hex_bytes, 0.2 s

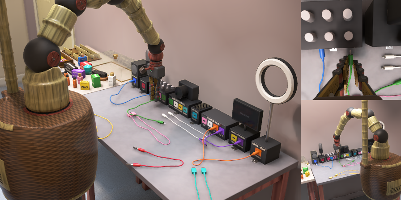R 29 845 1819, 0 100 -1, 58 -1 -82, 11. Base. Camera 1697, 0 43 90, 100 0 0

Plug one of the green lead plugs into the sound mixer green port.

7F9811800800800800FF7800800800
